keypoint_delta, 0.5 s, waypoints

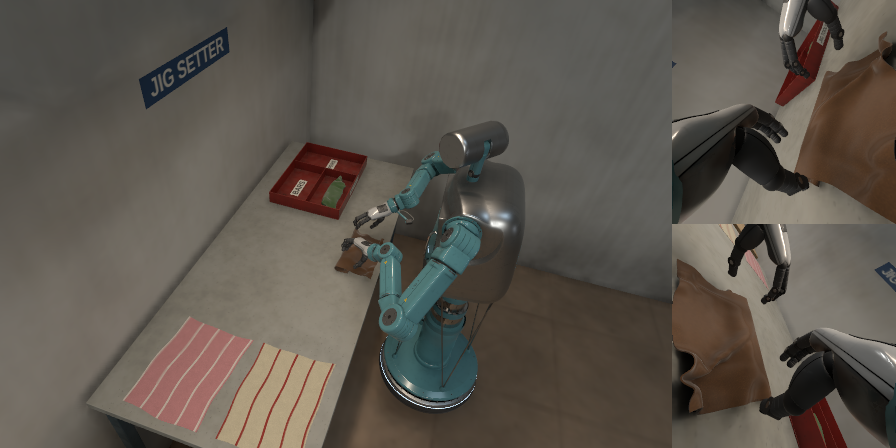R 200 1223 1388, -43 89 15, -85 -34 -40, 65, tips 15 7 124, 22 87 126, 4 87 125. L 136 1223 1202, -44 89 13, 47 35 -81, 66, tips 15 -6 125, 22 -87 125, 4 -88 126. Base. Camera 1292, 4 66 75, 100 -6 0

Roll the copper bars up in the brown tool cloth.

R466493511557510461529526511t500498500i500502500m500502500 L465493511568510499516525474t500503500i500498500m500499500 B500500500
